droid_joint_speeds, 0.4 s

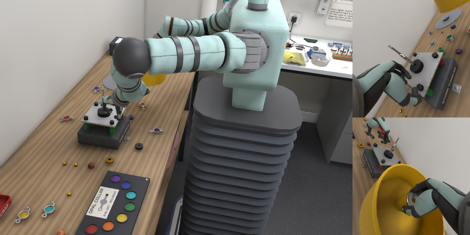R joints 31 51 -38 132 65 -96 73, 396 -151 194, 0 0 -100, 92 38 0, 23, tips 13 23 104, 18 58 105, 3 58 105. L joints 88 56 -117 116 28 -45 113, 449 145 131, 6 -3 -100, -91 42 -7, 15, tips 14 -20 90, 14 -58 91, 5 -37 63. Torso joints 342. Base. Camera 99 1081 822, 10 -82 -57, -98 -17 7

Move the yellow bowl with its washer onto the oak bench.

[-0.76, 0.39, 0.20, 0.01, -0.51, 0.78, -0.39, 0.91, 0.000, 0.000, 0.000, 0.000, 0.000, 0.000, 0.000, 0.000, 0.000, 0.00, 0.00, 0.00, -0.01, 0.00, 0.00, 0.00, 0.81, 0.000, 0.000, 0.000, 0.000, 0.000, 0.000, 0.000, 0.000, 0.000, 0.000, 0.000, 0.000, 0.000]
